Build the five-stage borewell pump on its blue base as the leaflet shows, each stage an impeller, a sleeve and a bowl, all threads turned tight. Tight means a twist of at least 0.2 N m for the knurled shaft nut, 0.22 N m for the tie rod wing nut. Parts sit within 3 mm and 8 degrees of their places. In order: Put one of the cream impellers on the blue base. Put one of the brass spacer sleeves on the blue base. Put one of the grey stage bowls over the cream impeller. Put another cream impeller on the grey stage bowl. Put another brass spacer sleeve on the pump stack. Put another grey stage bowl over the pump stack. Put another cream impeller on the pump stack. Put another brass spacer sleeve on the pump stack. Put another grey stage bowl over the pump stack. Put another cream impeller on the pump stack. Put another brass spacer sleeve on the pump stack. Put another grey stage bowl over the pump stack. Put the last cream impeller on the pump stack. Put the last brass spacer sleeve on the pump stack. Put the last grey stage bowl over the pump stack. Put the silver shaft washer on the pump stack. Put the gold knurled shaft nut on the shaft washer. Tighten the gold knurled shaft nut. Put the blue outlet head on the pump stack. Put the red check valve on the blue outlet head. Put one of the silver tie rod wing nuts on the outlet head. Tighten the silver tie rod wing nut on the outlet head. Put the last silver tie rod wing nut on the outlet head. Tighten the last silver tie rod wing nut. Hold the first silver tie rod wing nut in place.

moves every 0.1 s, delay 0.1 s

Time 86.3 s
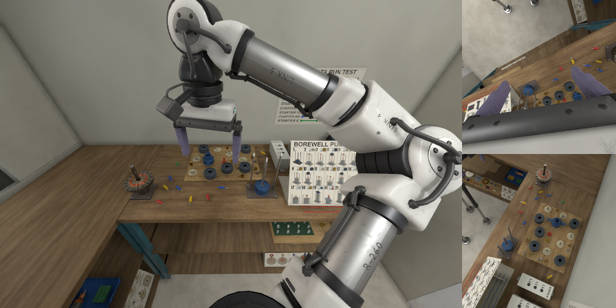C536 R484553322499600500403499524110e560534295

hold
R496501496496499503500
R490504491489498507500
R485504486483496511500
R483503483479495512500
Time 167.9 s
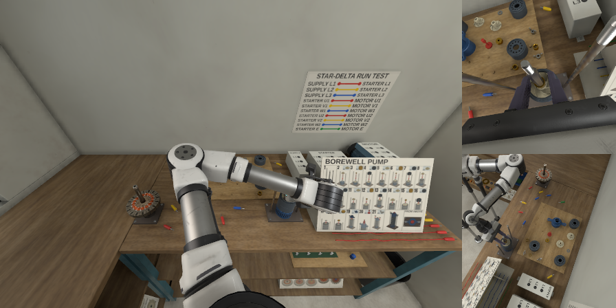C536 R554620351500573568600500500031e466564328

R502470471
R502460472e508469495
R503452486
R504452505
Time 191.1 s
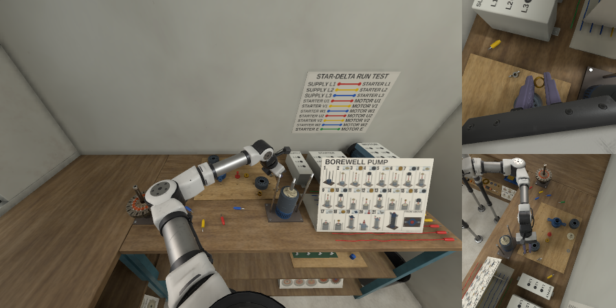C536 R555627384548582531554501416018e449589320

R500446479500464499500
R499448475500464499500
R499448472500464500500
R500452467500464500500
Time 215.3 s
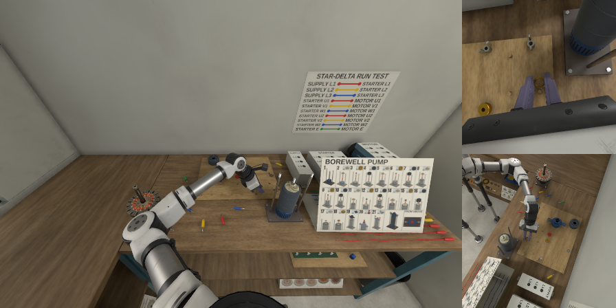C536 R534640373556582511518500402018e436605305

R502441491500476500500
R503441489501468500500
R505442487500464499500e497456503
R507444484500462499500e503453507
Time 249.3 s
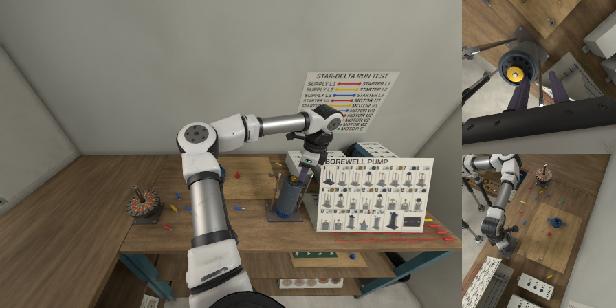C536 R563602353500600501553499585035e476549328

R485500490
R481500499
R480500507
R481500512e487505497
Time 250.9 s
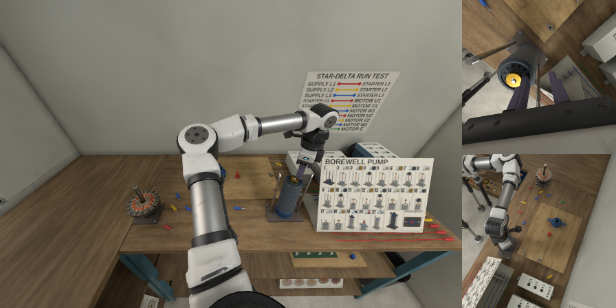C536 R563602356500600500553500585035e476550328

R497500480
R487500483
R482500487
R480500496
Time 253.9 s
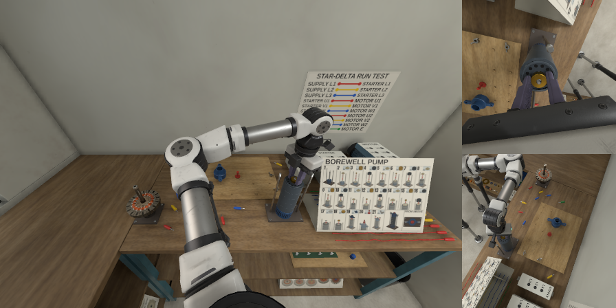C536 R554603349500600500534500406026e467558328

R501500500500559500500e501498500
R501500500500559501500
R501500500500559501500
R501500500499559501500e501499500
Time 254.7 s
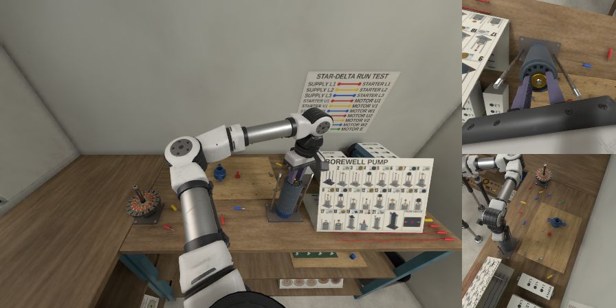C536 R554603350500600500404500472026e467559328

R500500500500559500500
R501500500500559500500
R500500500500486500500
hold
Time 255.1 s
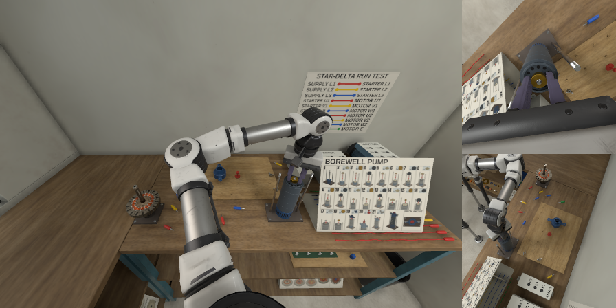C536 R554603350500600500417500555026e467560328

hold
hold
hold
R500500500500515500500
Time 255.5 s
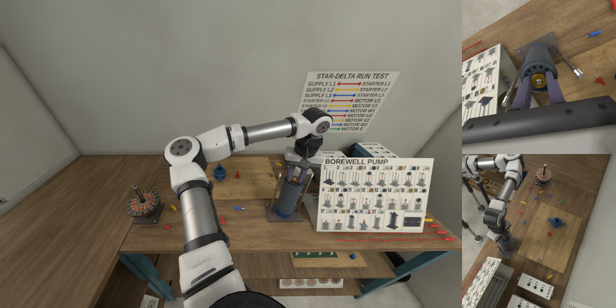C536 R554603350500600500402500519026e467558328

R500500500500529500500
R500500500500538501500e500500500
R500500500500536501500e500492498
R500500500500524501500
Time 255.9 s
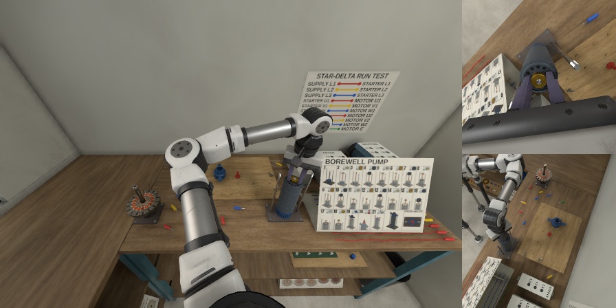C536 R554603349500600500413500549026e467559328

hold
hold
hold
R500500500500500500510
hold
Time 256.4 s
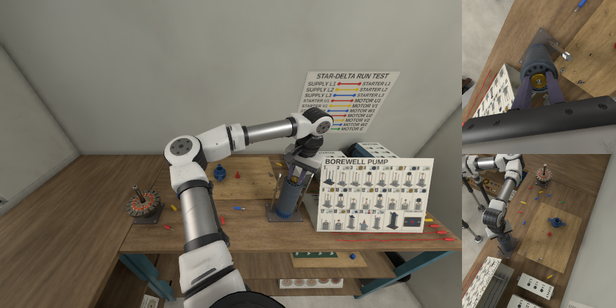C536 R554603349500600500425500566026e467557327

hold
hold
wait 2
R500494501
R499482501
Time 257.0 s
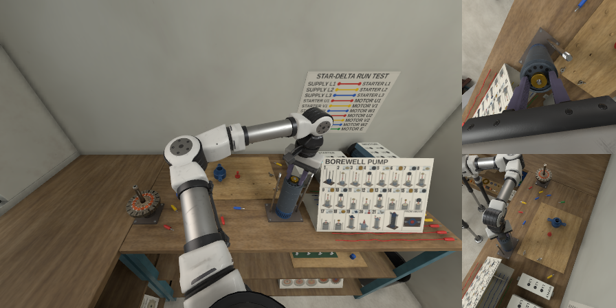C536 R554603349500600500425500566036e467557327

R494477507
R485481516500499500500
R475495526500496500500
R466510533500491500500
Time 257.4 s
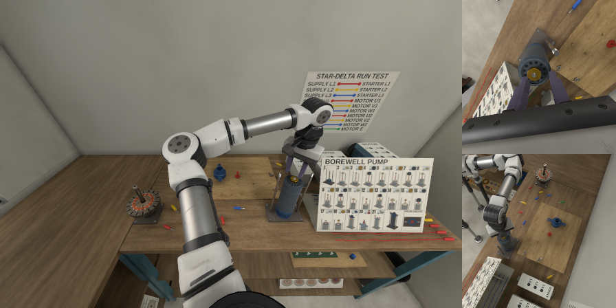C536 R552596353500600500424500565036e467555327

R461520535500486500500
R460524533500482500500
R462524531500481500508
R463525530500480500500
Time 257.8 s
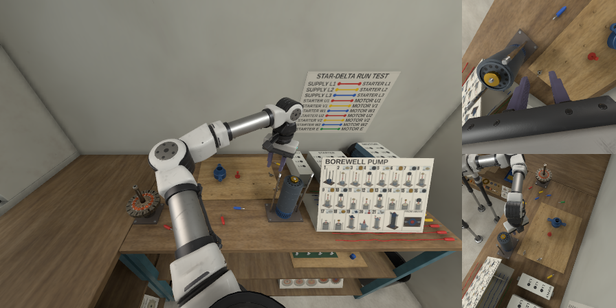C536 R537602366500600500414500551036e459558324

R462524529501480500518
R461524528501480500500
R460523528501480500500
R461523528500480500500
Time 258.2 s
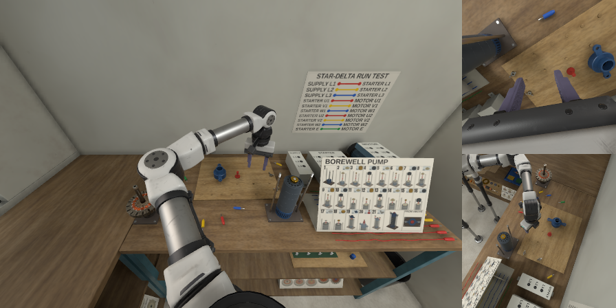C536 R522612378500600500403500526054e452563321

R460523528500480500500
R460523527500480500500
R459522527501479500503
R459522527501480500500
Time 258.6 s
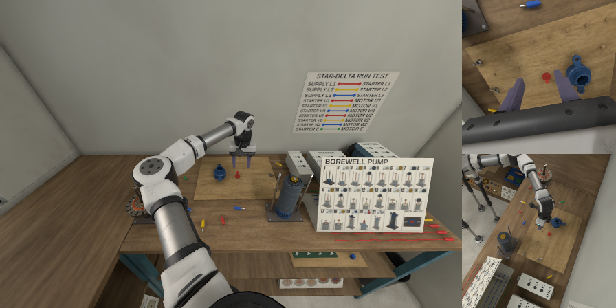C536 R506621389500600499400500498054e448568320

R458522528501482501500
R457524529500484501500
R462524526500488500500
R470521522501493500500
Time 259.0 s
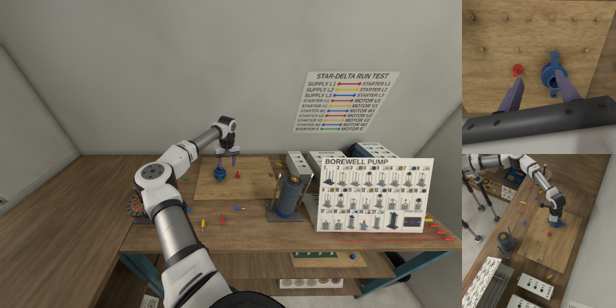C536 R490630400500600499404500472057e448573320

R482515514
R493507507
hold
hold
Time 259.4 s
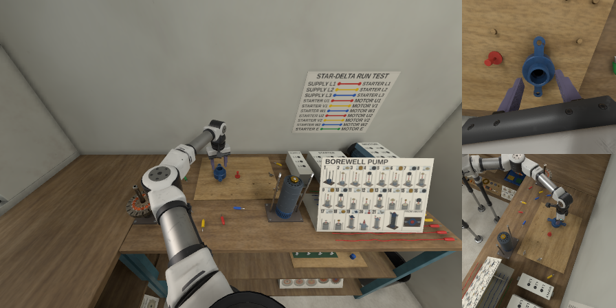C536 R481637407500600500406500466057e450576321

R500500500
R500501500
R500508501
R500516502
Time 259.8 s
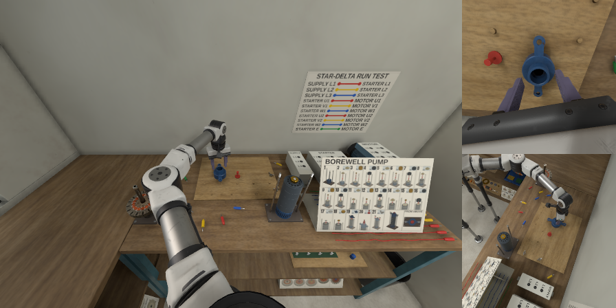C536 R481637407500600500406500466057e450576321

R500519502
R500516501
R500509500500499500500
hold
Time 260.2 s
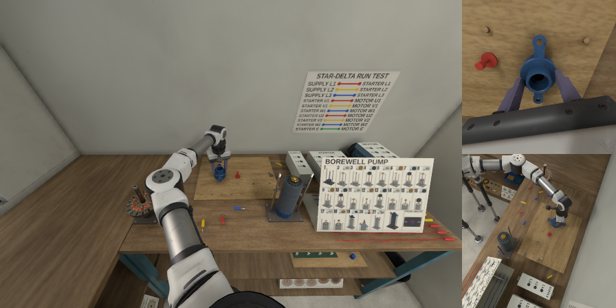C536 R481644407500600500406500466057e450579322

hold
R500500500500500500471
hold
hold
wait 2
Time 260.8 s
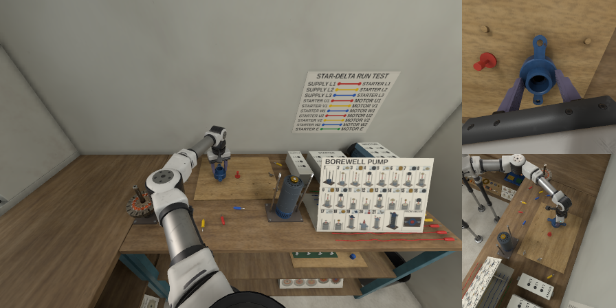C536 R481644407500600500406500465050e451580322

hold
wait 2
R501488499
R504475497
R510460490500499500500
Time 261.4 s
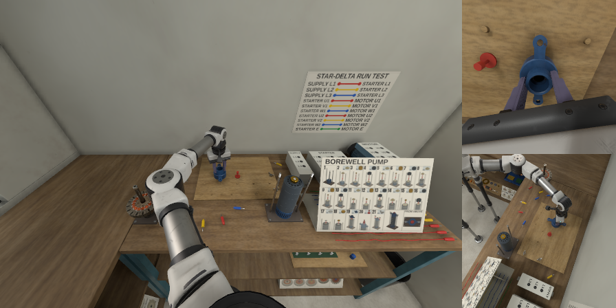C536 R481643407500600500406500465041e450579322

R516452483500496500500
R522450478500491500500
R525452476500485500500
R528455473500479500500
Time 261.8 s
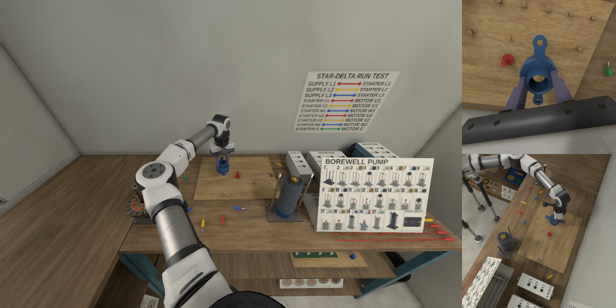C536 R488624400500600500409500458041e447568319

R529457473500475499500
R531458472500473499500
R532460471500473500500
R535462470500473500500
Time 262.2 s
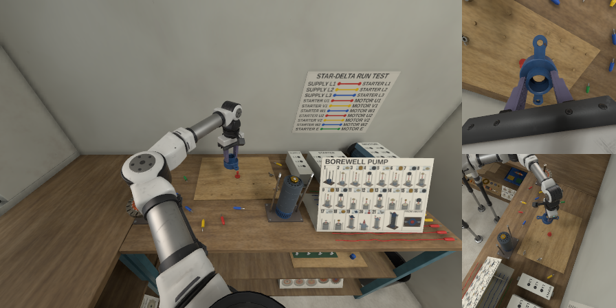C536 R498609391500600500426500433041e446561317

R536464469500473499500
R537466469500472499500
R538467469500472500500
R540470468500473500500
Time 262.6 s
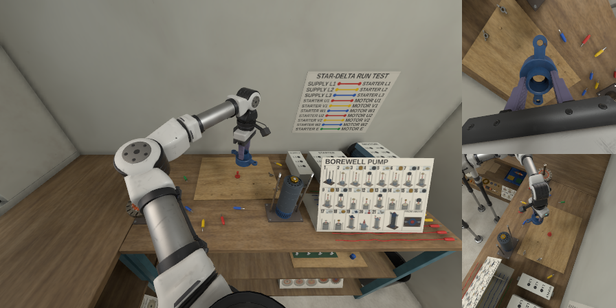C536 R514594377500600500460500408041e450548315

R541472467500473499500
R542475467500473499500
R543478467500473500500e519487505
R544483467500476500500e521491508
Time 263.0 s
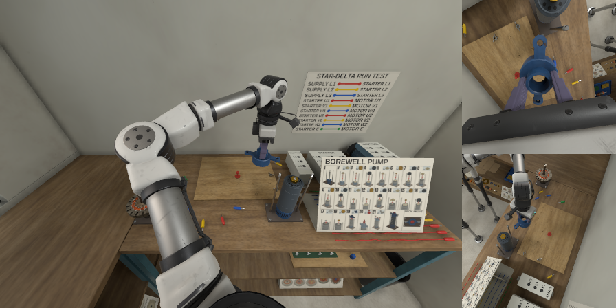C536 R528584366500600500492500400041e454541314

R545489467500479499500e522498511
R545498468500485499500e523502513
R543507470500490500500e523504513
R532515478
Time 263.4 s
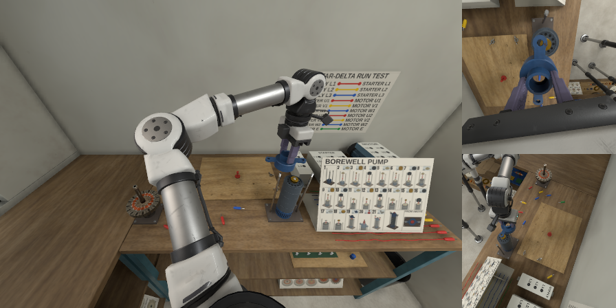C536 R545580352500600500521500402041e463539318

R518519487
R506514495
R502505499500500499500
hold
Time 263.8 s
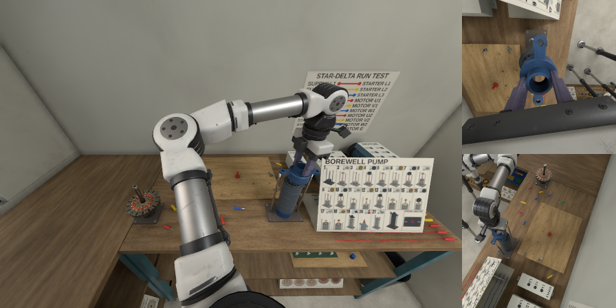C536 R554587346499600500525500403041e468541322

hold
hold
R499501503
R499503506
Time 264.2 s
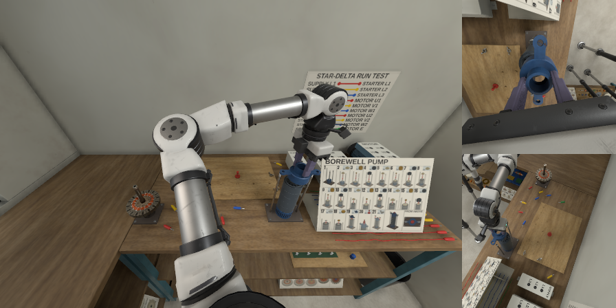C536 R554587346500600500525500403041e468541322

R499504508500499500500
R499504507
R499505506
R499507504
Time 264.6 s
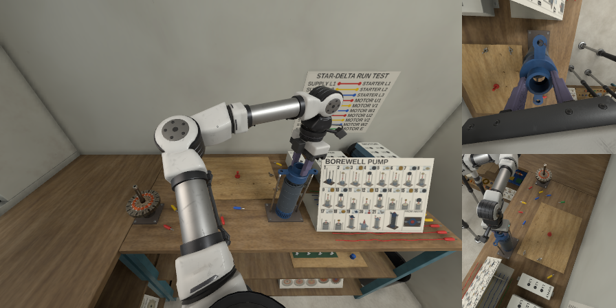C536 R554589349500600500526500403041e468542322

R500510502
R500512500
R500512499
R499511499
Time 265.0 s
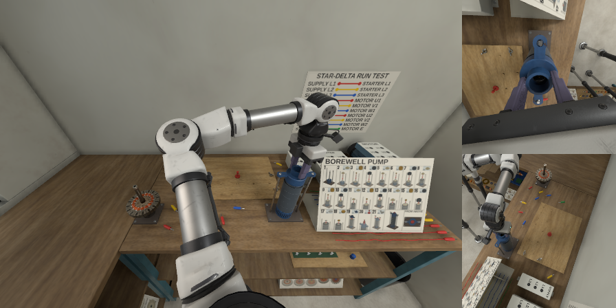C536 R554594349500600500526500403041e468544323

hold
R500502500
hold
R500500500
hold
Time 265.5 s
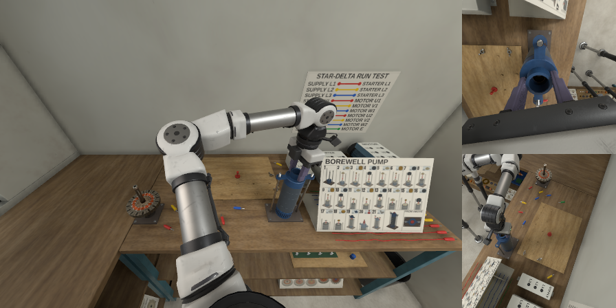C536 R554596349500600499526499403041e468546323

R500499500500500500500
hold
hold
hold
R500500500500500500511
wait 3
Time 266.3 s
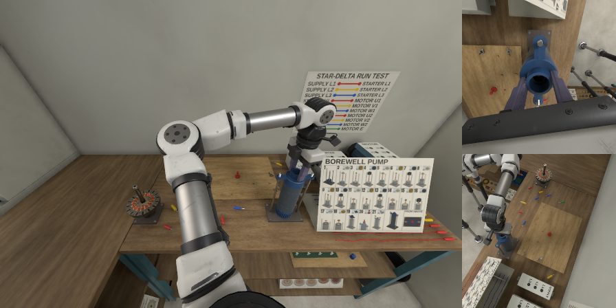C536 R554596349500600499526499403041e468546324

hold
hold
R500496500501500500500
R500486500
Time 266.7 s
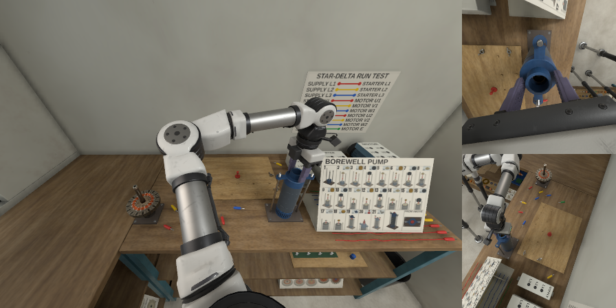C536 R554596349500600499526499403052e468546323

R498475501501499500500
R494465503500496500500
R486467507500494500500
R476484515500491500500
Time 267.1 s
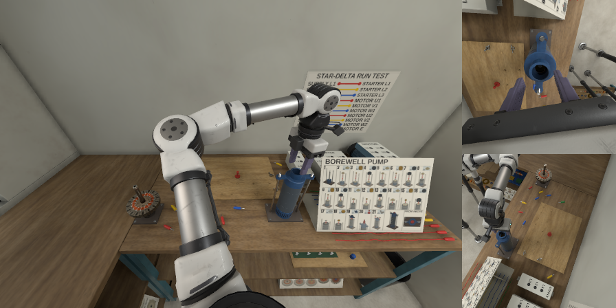C536 R552584351500600500530500405052e467540321

R469505523500488500500
R466521529500485500500
R466528532500483500491
R467532532500482500500
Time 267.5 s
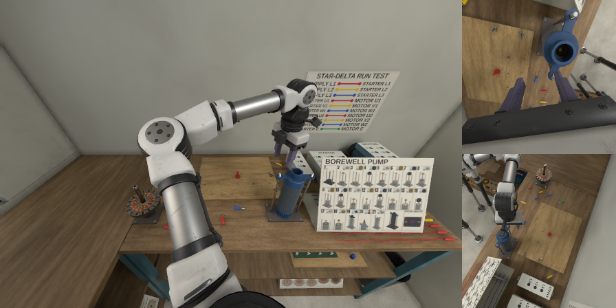C536 R539589361500600500548500412052e460543319

R469533533500482500479
R471534533500482500500
R471534534501482500476
R471534534501482500500
